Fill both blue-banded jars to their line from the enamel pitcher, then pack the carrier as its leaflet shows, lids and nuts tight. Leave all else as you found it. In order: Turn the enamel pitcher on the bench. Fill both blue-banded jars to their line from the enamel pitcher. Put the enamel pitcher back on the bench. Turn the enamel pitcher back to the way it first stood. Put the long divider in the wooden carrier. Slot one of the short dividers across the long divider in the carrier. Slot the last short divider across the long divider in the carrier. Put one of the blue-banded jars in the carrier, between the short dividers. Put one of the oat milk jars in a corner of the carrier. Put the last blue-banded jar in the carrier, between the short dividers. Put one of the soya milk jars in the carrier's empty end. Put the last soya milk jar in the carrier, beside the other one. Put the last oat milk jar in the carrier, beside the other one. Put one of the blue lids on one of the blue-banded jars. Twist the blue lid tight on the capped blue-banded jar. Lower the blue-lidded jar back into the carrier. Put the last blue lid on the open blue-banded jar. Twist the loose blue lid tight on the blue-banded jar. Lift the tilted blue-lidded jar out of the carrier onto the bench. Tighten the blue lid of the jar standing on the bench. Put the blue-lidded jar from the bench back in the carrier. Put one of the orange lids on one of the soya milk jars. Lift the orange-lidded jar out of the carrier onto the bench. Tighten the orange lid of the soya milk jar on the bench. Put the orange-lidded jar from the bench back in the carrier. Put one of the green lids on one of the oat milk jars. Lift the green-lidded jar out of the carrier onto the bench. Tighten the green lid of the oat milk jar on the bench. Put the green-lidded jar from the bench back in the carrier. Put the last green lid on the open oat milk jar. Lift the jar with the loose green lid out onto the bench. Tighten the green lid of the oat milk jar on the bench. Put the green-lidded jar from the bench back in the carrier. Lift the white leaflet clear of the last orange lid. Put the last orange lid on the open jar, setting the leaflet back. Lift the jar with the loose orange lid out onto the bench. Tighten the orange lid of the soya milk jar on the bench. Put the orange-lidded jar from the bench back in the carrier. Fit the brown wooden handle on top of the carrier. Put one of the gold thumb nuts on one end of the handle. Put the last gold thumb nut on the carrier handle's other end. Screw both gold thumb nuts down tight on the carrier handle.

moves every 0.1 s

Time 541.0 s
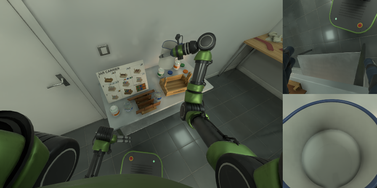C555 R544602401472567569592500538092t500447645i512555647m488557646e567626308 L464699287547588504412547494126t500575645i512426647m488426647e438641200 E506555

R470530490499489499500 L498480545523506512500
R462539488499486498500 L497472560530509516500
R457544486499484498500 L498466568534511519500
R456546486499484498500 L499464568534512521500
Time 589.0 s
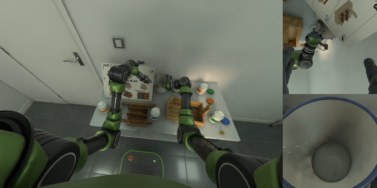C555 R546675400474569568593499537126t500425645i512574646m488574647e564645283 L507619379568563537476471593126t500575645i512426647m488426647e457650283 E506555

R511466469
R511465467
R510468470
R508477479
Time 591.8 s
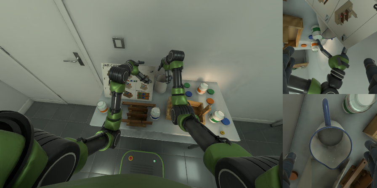C555 R545651402500600500541500409126t500426645i512573646m488573647e555629306 L507619378568563537476471593126t500575645i512426647m488426647e457650283 E506555

hold
hold
hold
hold
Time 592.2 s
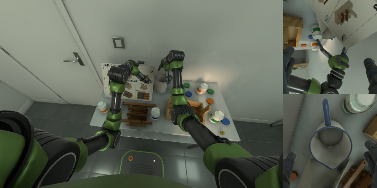C555 R545651402500600500541500409126t500426645i512573646m488573647e555629306 L507619378568563537476471593126t500575645i512426647m488426647e457650283 E506555

R501507499500499500500
R502516499t500503500i500497500m500497500
R502523499500498500500t500507503i500494502m500495502
R502524499t500502500i500498500m500498500
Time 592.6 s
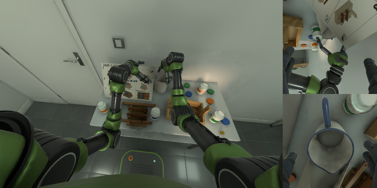C555 R546655402500600500542500409124t500429646i512570647m488570647e555630305 L507619378568563537476471593126t500575645i512426647m488426647e457650283 E506555

R501523498t500508502i500494501m500495501
R500520498t500498499i500501499m500501499
R500513499
hold
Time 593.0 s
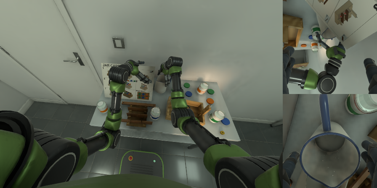C555 R546663402500600500543500410121t500430646i512568647m488569647e555632303 L507619378568563537476471593126t500575645i512426647m488426647e457650283 E506555

R500501499m500501499
Rt500503500i500496500m500497500
Rt500511500i500488500m500489500
Ri500488500m500488500
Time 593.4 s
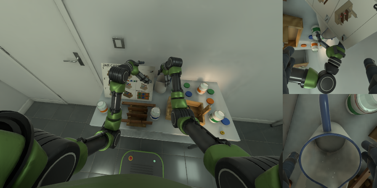C555 R546663402500600500543500410115t500433646i512564647m488566647e556632303 L507619378568563537476471593126t500575645i512426647m488426647e457650283 E506555

Rt500510499i500489499m500489499
Rt500510499i500489500m500490499
Rt500510500i500488500m500489500
Rt500512500i500499500m500499500
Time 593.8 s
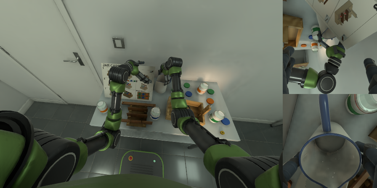C555 R546663402500600500543500410091t500445645i512552646m488553646e556632303 L507619378568563537476471593126t500575645i512426647m488426647e457650283 E506555

Rt500507501i500494501m500494501
Rt500521499i500483500m500482500
Rt500534496i500470498m500469498
Rt500538494i500467497m500467497
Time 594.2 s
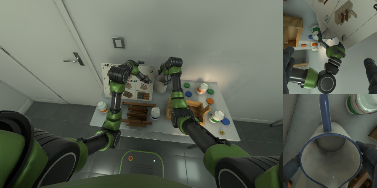C555 R546663402500600500543500410088t500448645i512552647m488553646e556632303 L507619378568563537476471593126t500575645i512426647m488426647e457650283 E506555

Rt500539493i500466496m500466496
hold
hold
R500489499
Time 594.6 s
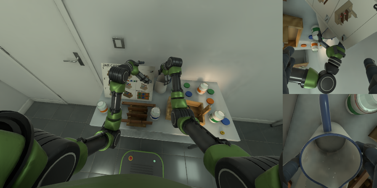C555 R546663402500600500543500410087t500448645i512552646m488553646e556632303 L507619378568563537476471593126t500575645i512426647m488426647e457650283 E506555

R500481499500497500500
R501478501498489499500
R502483502496478498500
R503488503495467497500
